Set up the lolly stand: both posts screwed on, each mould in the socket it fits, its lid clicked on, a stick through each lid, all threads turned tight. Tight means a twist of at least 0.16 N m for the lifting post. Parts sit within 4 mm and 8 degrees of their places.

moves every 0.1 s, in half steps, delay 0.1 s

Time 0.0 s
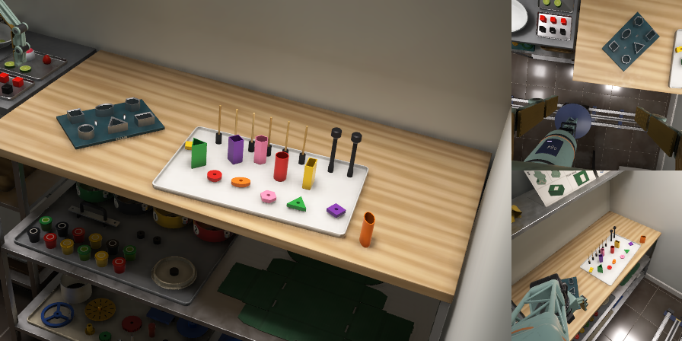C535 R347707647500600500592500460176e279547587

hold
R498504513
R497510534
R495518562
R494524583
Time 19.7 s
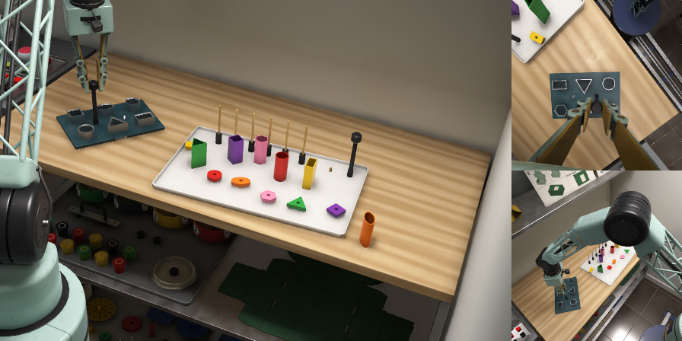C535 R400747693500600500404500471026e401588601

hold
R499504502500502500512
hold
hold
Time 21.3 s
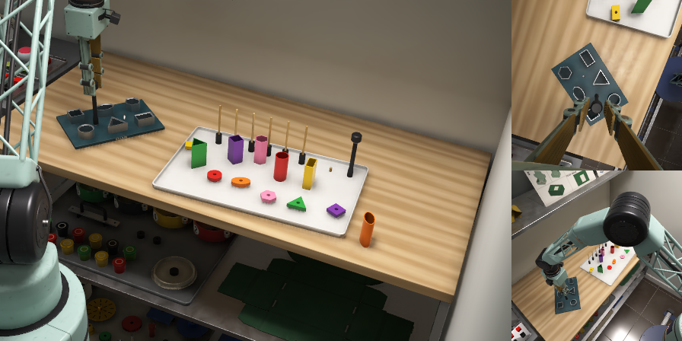C535 R400747693500600500487500401038e400588601

R500500500500420500500
R500500500500420500500
R500500500500420500500
R500500500500420500500
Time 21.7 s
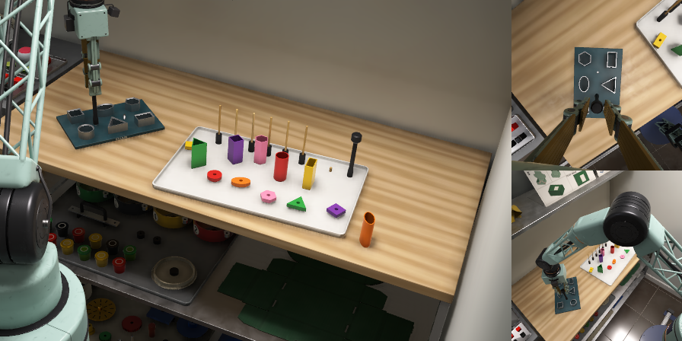C535 R400747693500600500547500412038e400588601

R500500500500420500500
R500500500500420500500
R500500500500420500500
R500500500500422500500
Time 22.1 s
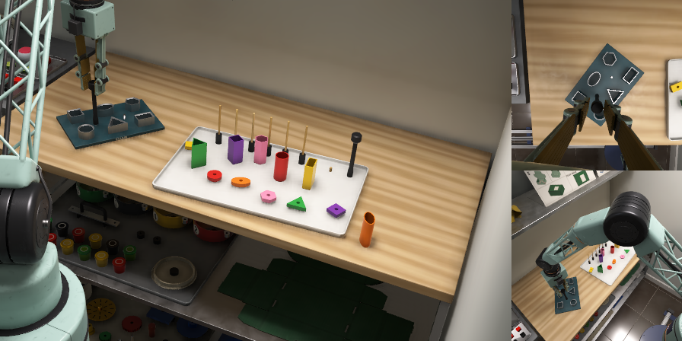C535 R400747693500600500589500455038e401588601

R500500500500420500500
R500500500500420500500
R500500500500420500500
R500500500500420500500
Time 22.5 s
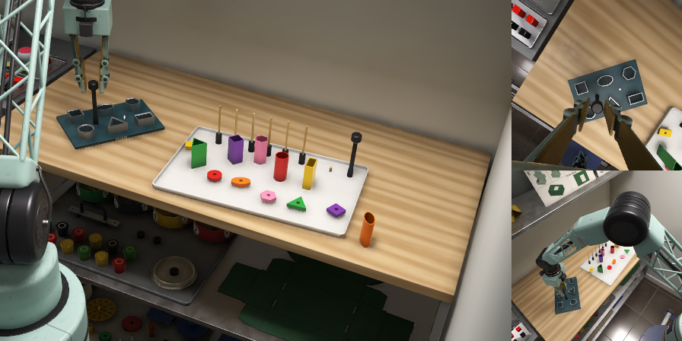C535 R400747693500600500599500515038e401588601

R500500500500420500500
R500500500501422498500
R500500500501420498500
R500500500500420500500
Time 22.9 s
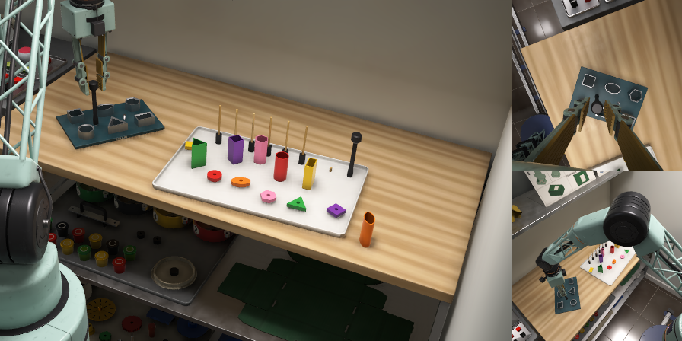C535 R400747693500600500573500569038e401588601

R500500500500420500500
R500500500500420500500
R500498500500420500500
R502500501500422500500
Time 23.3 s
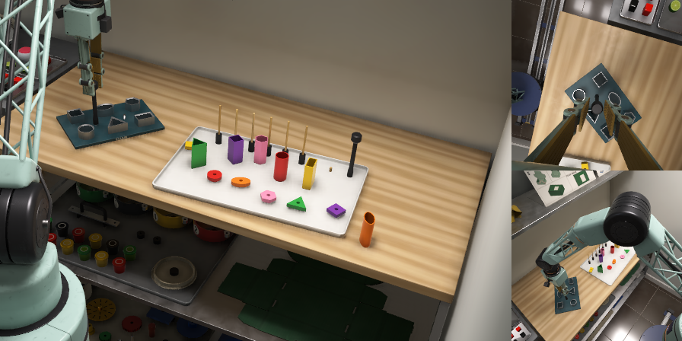C535 R399747693500600500519500598038e400588601

R500500500500422500500
R500500500500420500500
R500500500500420500500
R500500500500420500500
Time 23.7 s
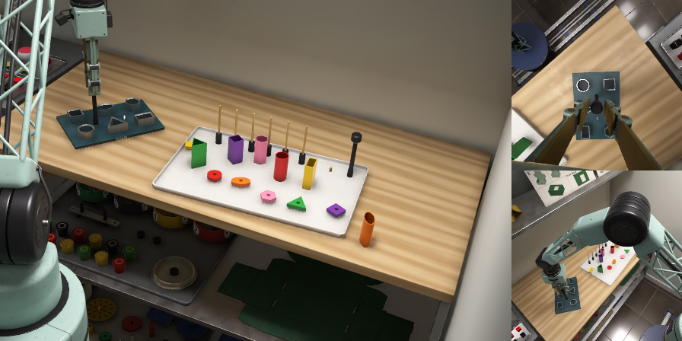C535 R400747693500600500459500591038e401588601

R500500500500420500500
R500500500500420500500
R500500500500420500500
R500500500500424500500
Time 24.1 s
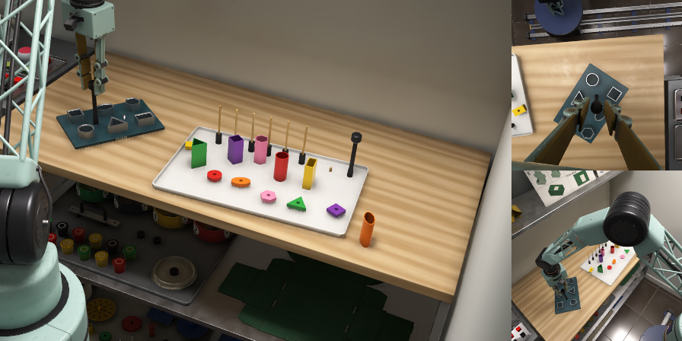C535 R400747693500600500414500551038e401588601

R500500500500452500500
hold
R500500500500498500500
R500500500500500500462
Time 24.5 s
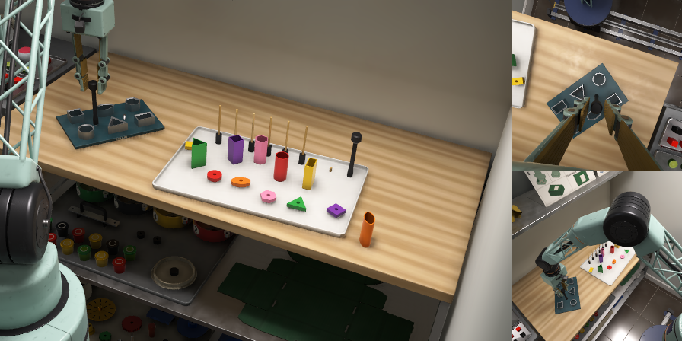C535 R400747693500600500403500524038e401588601

hold
hold
hold
hold
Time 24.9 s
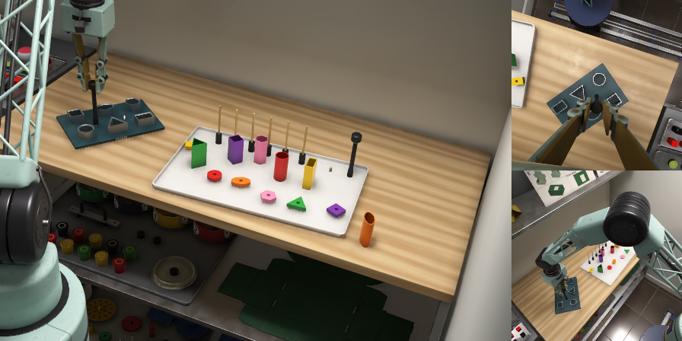C535 R400747693500600500403500524026e401588601

hold
R500500500500504500500
R500500500500532500500
R500500500500562500500
R500500500500576500500
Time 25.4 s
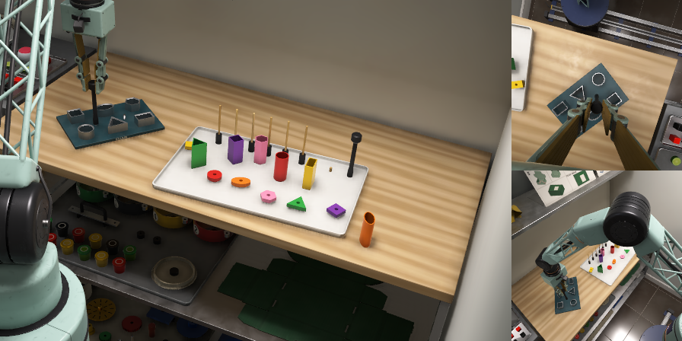C535 R400747693500600500406500534026e401588601

R500500500500580500500
R500500500500580500500
R500500500500580500500
R500500500500580500500
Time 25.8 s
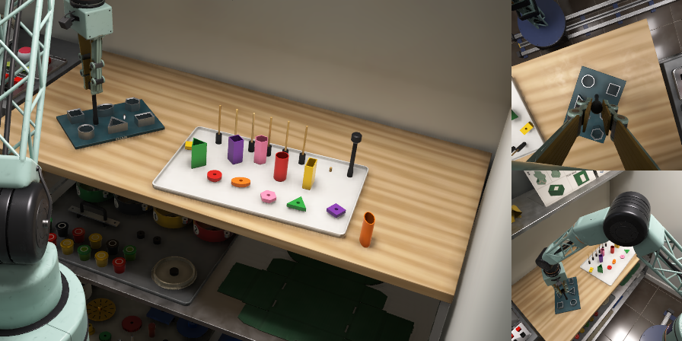C535 R400747693500600500441500581026e401588601

R500500500500580500500
R500500500500580500500
R500500500500580500500
R500500500500580500500
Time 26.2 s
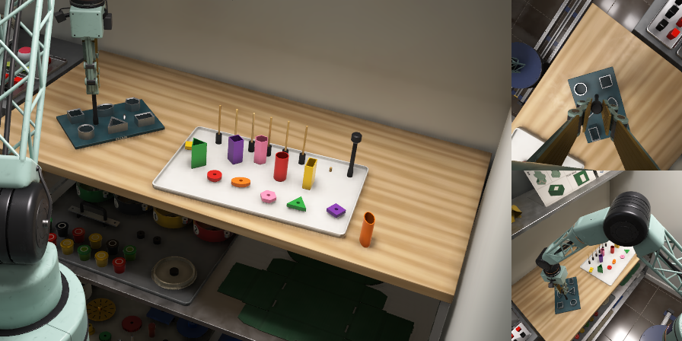C535 R400747693500600500499500600026e401588601

R500500500500580500500
R500500500500580500500
R500500500500580500500
R498500499500580500500
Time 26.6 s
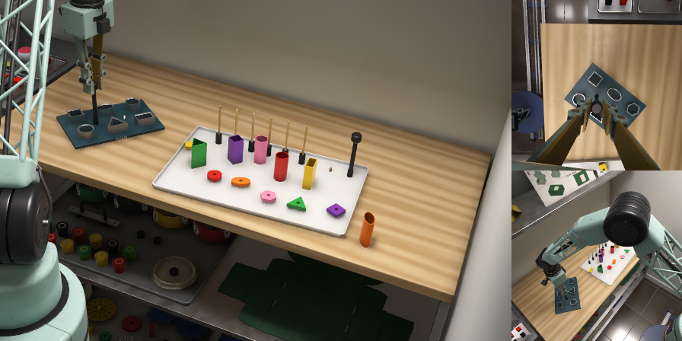C535 R400747693500600500557500582026e401588601

R498500499500580500500
R500500500500580500500
R500500500500580500500
R498500499500580500500
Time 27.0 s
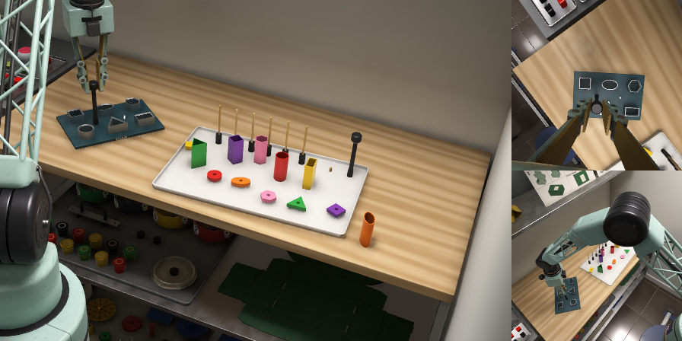C535 R400747693500600500594500535026e400588601

R498500499500580500500
R498500499500580500500
R498500499500580500500
R498500499500580500500
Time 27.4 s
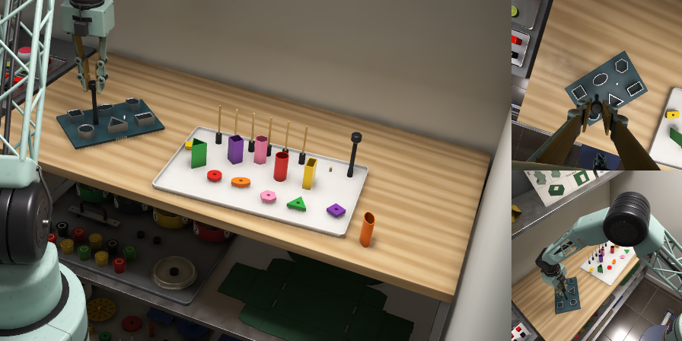C535 R400747693500600500597500474026e400588601

R498500499500580500500
R498500499500580500500
R498500499500578500500
R498498499500580500500
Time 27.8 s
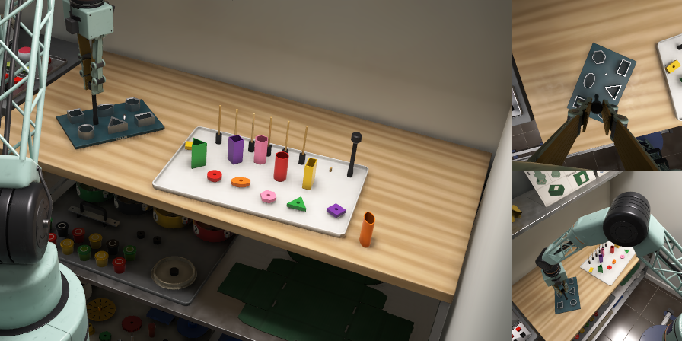C535 R400747693500600500564500423026e400588601

R498498499500580500500
R498498499500580500500
R498498499500580500500
R498498499500580500500
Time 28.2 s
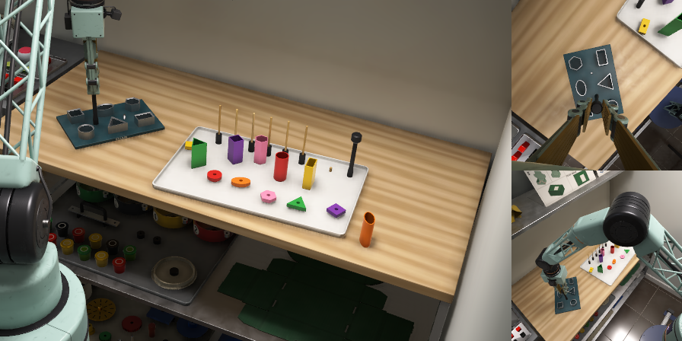C535 R400747693500600500508500400026e400588601

R498498499500580500500
R498498499500580500500
R498498499500580500500
R498498499500580500500
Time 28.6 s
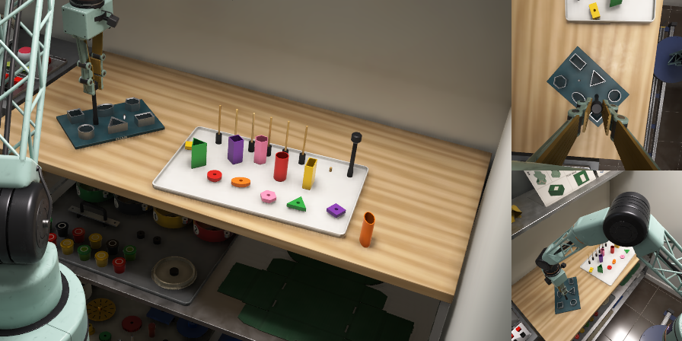C535 R400747693500600500449500414026e400588601

R497498501500580500500
R497498501500580500500
R498498499502572501500
R498498499502542501500
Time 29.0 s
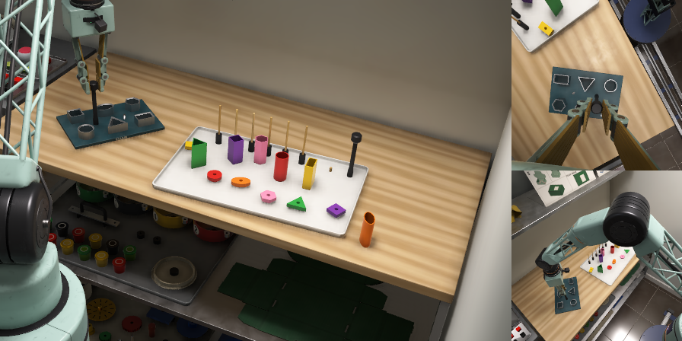C535 R400747693500600500409500459026e400588601

R497498501500512500500
hold
R498498499500500500500
hold
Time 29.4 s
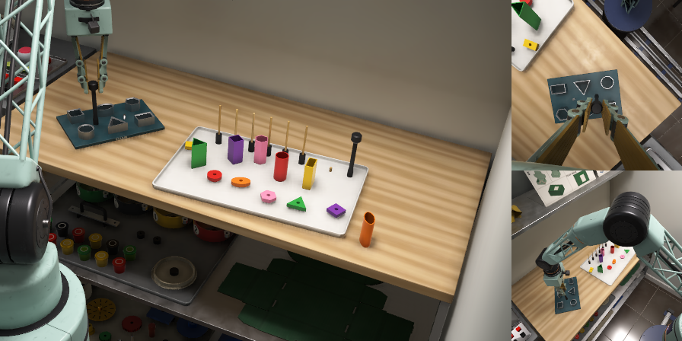C535 R400747693500600500403500477026e401588601

hold
R497498501500498500512
hold
hold
R500498500
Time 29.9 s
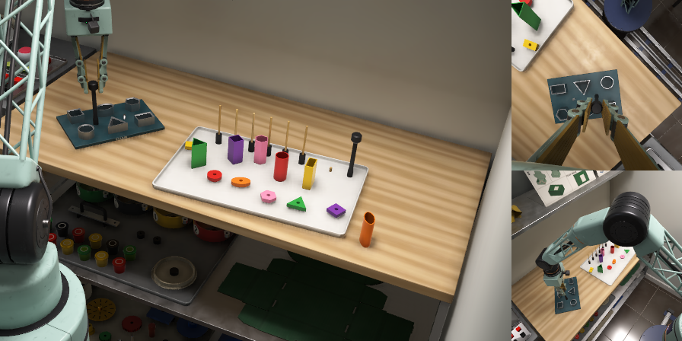C535 R400747693500600500403500477030e400588601

R502500501500492500500
R500500500500462500500
R500500500500434500500
R500500500500422500500
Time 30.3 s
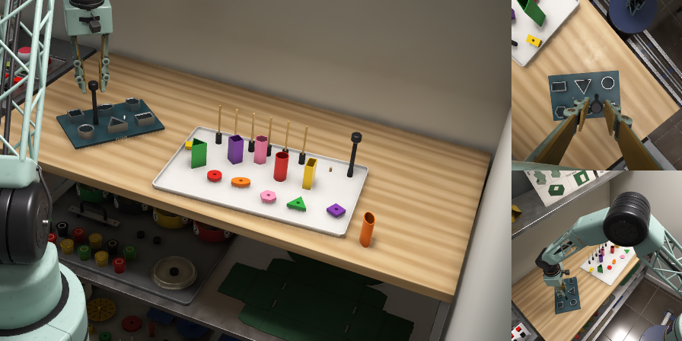C535 R400747693500600500406500465038e400588601

R500500500500420500500
R500500500500420500500
R500500500500420500500
R500500500500420500500
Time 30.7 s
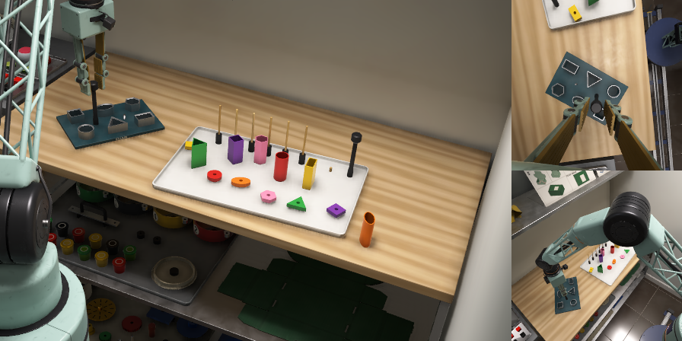C535 R400747693500600500443500418038e400588601

R500500500500420500500
R500500500500420500500
R500500500500420500500
R500500500500420500500
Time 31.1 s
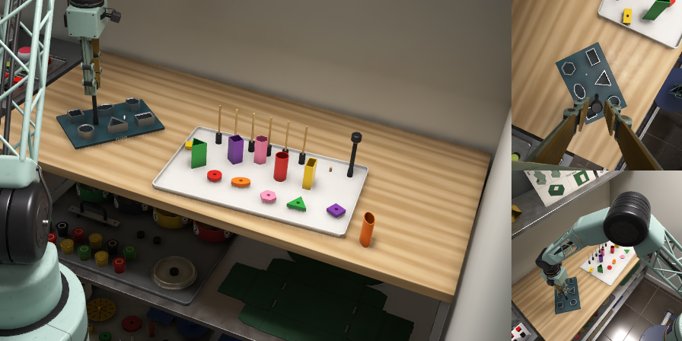C535 R400747693500600500501500400038e400588601

R500500500500420500500
R500500500500420500500
R500500500500420500500
R500500500500420500500
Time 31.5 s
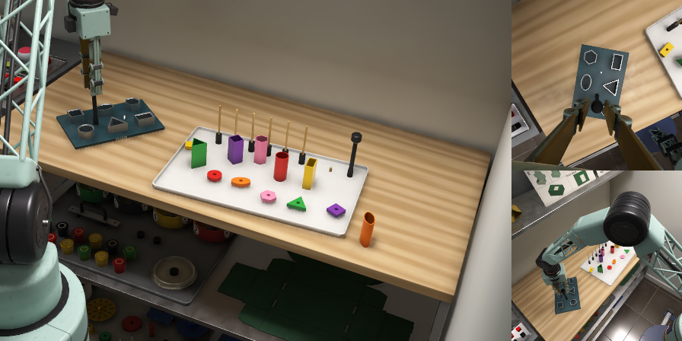C535 R399747693500600500559500419038e400588601

R500500500500422500500
R500500500500422500500
R500500500500420500500
R500500500500420500500
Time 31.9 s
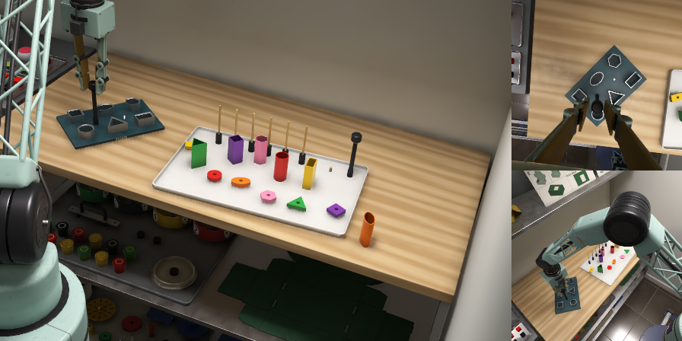C535 R399747693500600500594500467038e401588601

R502500501500420500500
R502500501501420498500
R500500500501420498500
R498500499500420500500
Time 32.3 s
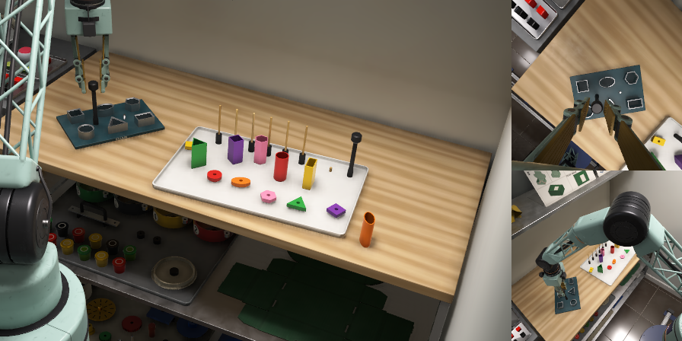C535 R400747693500600500596500528038e401588601

R500500500500420500500
R500500500500420500500
R500500500500420500500
R500500500500420500500
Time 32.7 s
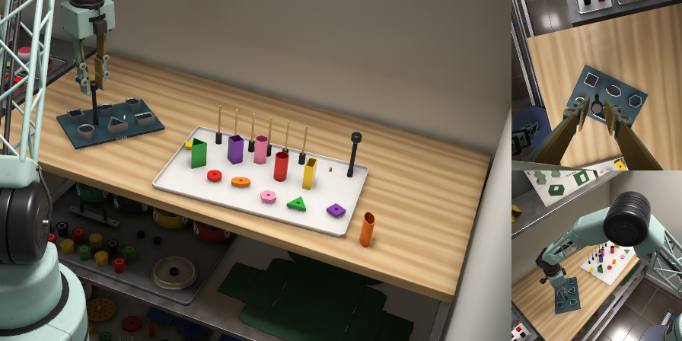C535 R400747693500600500562500578038e401588601

R500500500500420500500
R500500500500420500500
R500500500500422500500
R500500500500422500500
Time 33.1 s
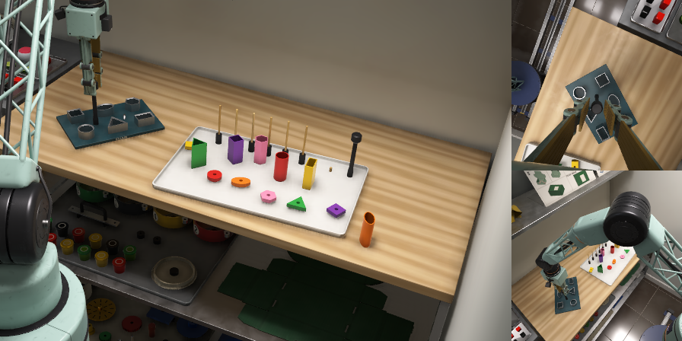C535 R400747693500600500505500600038e401588601

R500500500500420500500
R500500500500420500500
R500500500500420500500
R500500500500420500500
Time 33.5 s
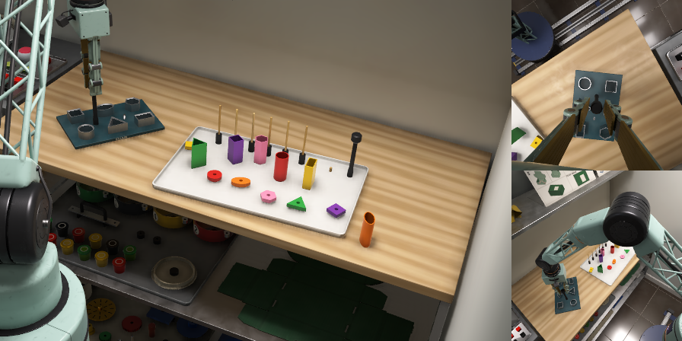C535 R400747693500600500447500585038e401588601

R500500500500420500500
R500500500500420500500
R500500500500434500500
R500500500500466500500
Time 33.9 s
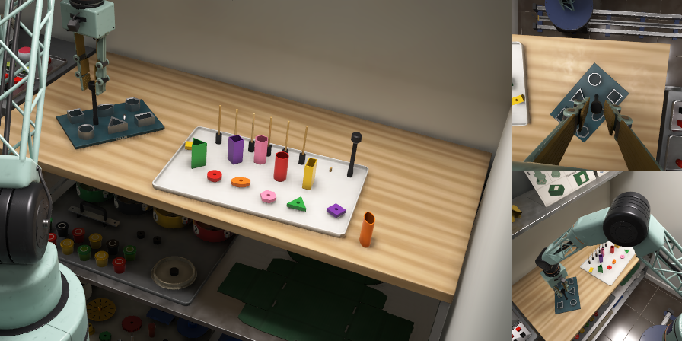C535 R400747693500600500408500539038e400588601

R500500500500490500500
hold
R500500500500502500462
hold
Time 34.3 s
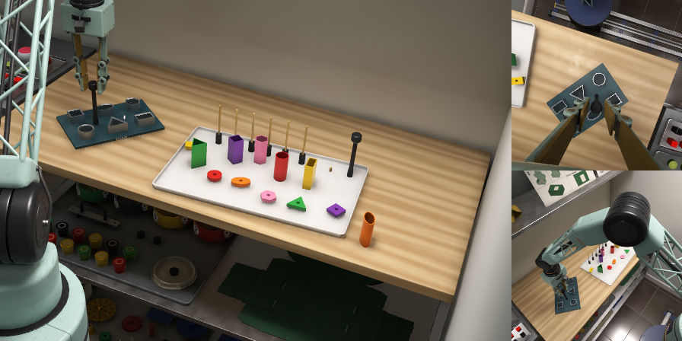C535 R400747693500600500403500524038e400588601

R500500500
hold
hold
hold
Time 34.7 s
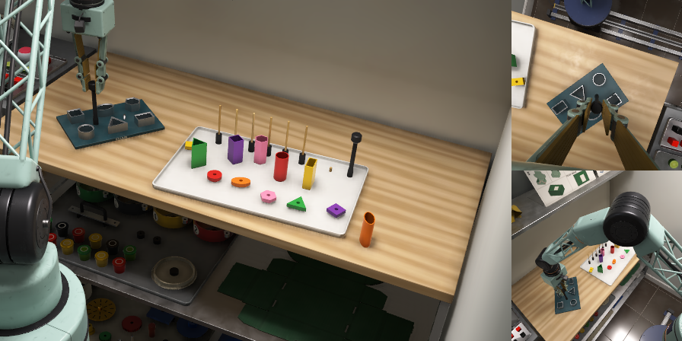C535 R400747693500600500403500524026e400588601

R500500500500512500500
R500500500500544500500
R499500502500570500500
R499500502500578500500
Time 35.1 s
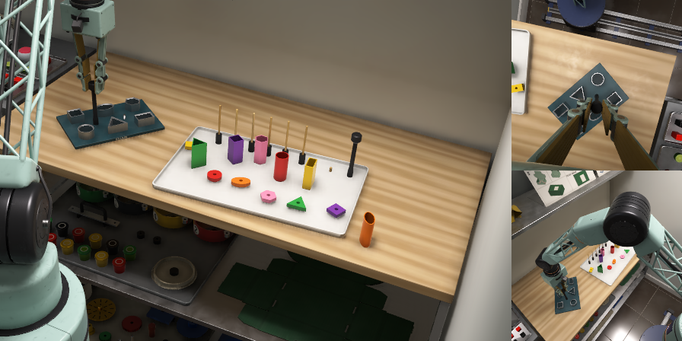C535 R400747693500600500408500539026e400588601

R500500500500580500500
R500500500500580500500
R500500500500580500500
R500500500500580500500
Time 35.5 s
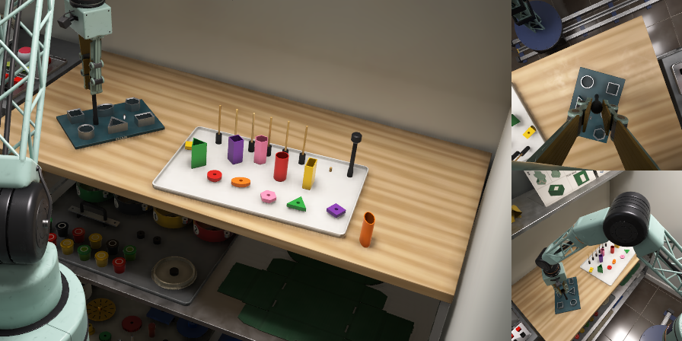C535 R400747693500600500446500584026e401588601

R500500500500580500500
R500500500500580500500
R500500500500580500500
R500500500500580500500
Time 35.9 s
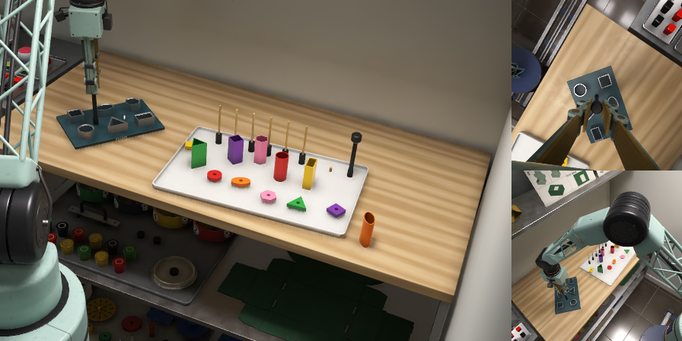C535 R400747693500600500505500600026e401588601

R500500500500580500500
R500500500500580500500
R500500500500580500500
R500500500500580500500
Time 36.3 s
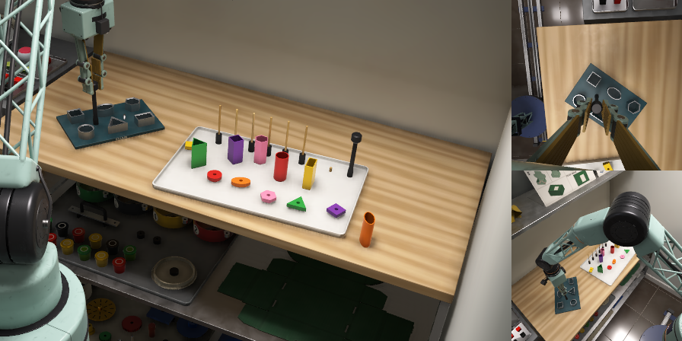C535 R400747693500600500568500574026e401588601

R499500497500580500500
R499500497500580500500
R499500497500580500500
R499500497500580500500
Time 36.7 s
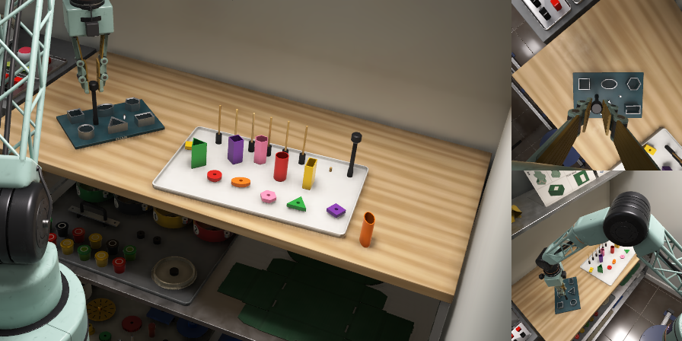C535 R400747693500600500596500529026e401588601

R499500497500580500500
R499500497500580500500
R498500499500580500500
R498500499500580500500
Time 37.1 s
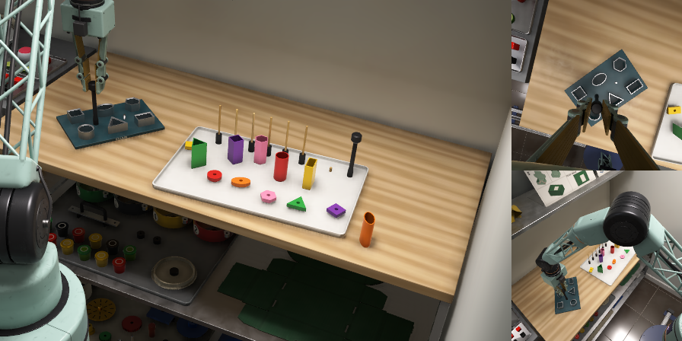C535 R400747693500600500595500468026e401588601

R498500499500580500500
R498500499500580500500
R498500499500580500500
R498500499500580500500
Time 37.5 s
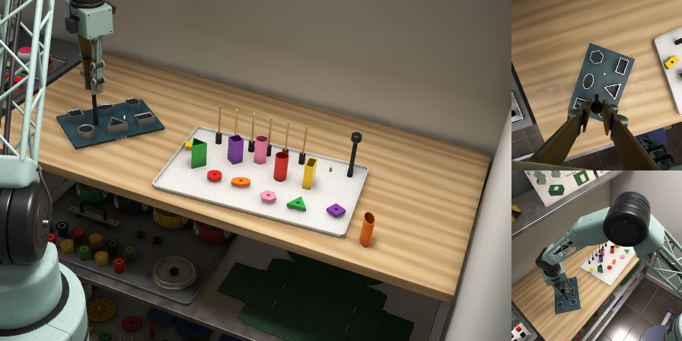C535 R400747693500600500559500419026e401588601

R498500499499580502500
R498500499499580502500
R498498499500580500500
R498498499500578500500
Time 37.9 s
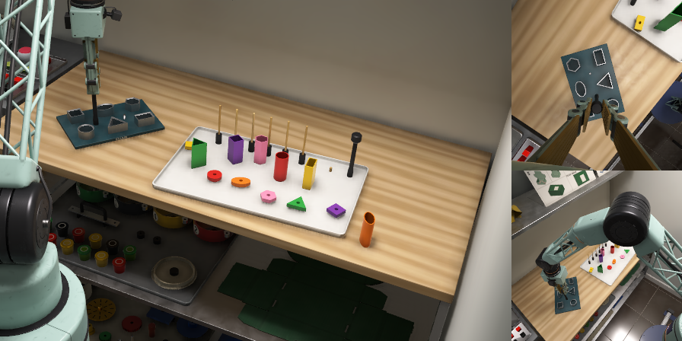C535 R400747693500600500494500400026e400588601

R498498499500580500500
R497498501500580500500
R497498501500580500500
R497498501500580500500
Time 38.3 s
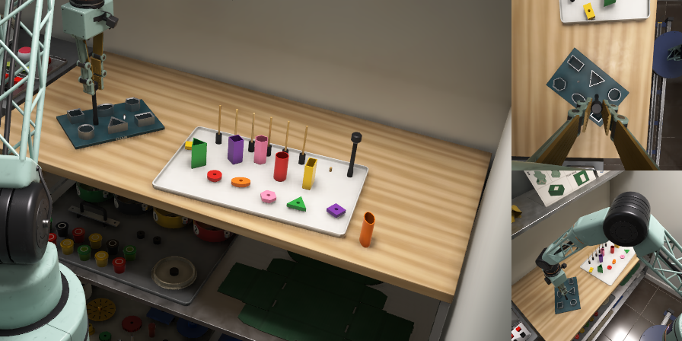C535 R400747693500600500444500417026e400588601

R497498501500580500500
R497498501502580501500
R497498501502562501500
R499498502500528500500
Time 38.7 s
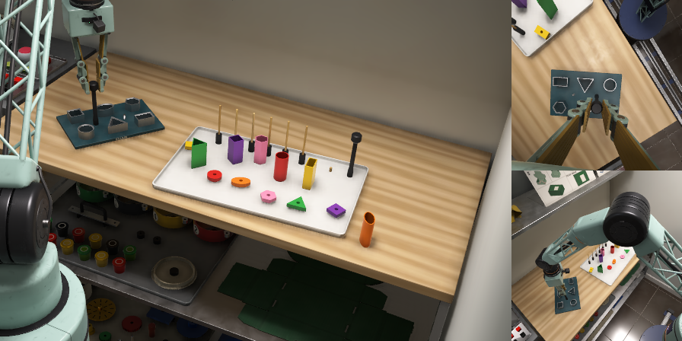C535 R400747693500600500407500464026e400588601

hold
hold
R497498501500500500512
hold
